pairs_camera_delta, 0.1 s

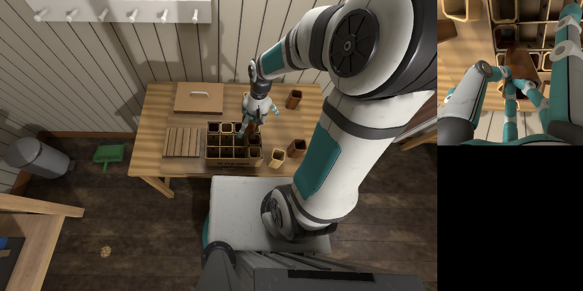R 147 -108 786, 6 47 88, -54 -73 43, 6, tips 0 -11 144, 96 -31 143, 6 9 144, -6 10 144, -96 -31 142. Base. Camera 902, 0 -42 -91

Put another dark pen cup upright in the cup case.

position x=-48 y=+20 z=-8 rotation rx=-1.0 ry=-2.5 rz=-4.9 grip=-6 thumb thumb_x=+0 thumb_y=+11 thumb_z=-8 index index_x=+5 index_y=-1 index_z=-3 middle middle_x=-5 middle_y=-8 middle_z=-6 ring ring_x=+4 ring_y=-8 ring_z=-6 little little_x=+0 little_y=+0 little_z=+0 | base forward=+0 left=+0 turn_left=+0.0
